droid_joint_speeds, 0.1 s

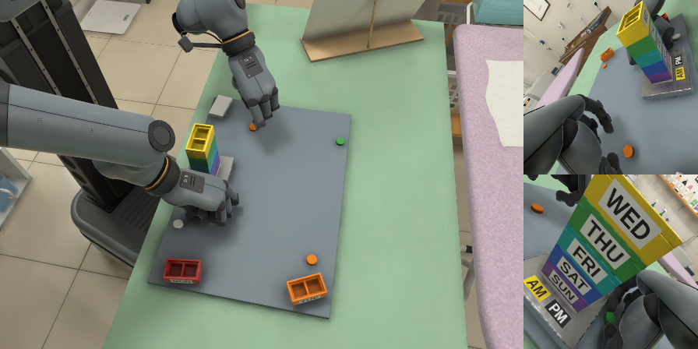R joints 90 59 -120 104 -147 24 -104, 523 -157 9, 6 -7 -100, 86 50 1, 6, tips 17 30 107, 25 60 109, 6 44 74, -13 40 66. L joints 20 42 -54 121 13 -68 38, 486 62 51, 5 8 -100, -87 49 0, 15, tips 17 -24 107, 26 -68 109, 6 -44 75, -13 -41 67. Torso joints 728. Base. Camera 800 -404 674, -30 46 -83, 86 52 -2

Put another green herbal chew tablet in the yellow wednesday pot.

[0.00, 0.01, 0.01, 0.01, -0.01, 0.01, 0.00, 0.97, 0.010, 0.019, 0.000, 0.000, -0.021, 0.001, 0.000, 0.000, 0.000, 0.000, 0.000, 0.000, -0.01, 0.00, 0.00, 0.01, -0.01, 0.00, 0.00, 0.84, 0.000, 0.000, 0.000, 0.000, 0.000, 0.000, 0.000, 0.000, 0.000, 0.000, 0.000, 0.000, 0.001, 0.000, 0.000, 0.00]
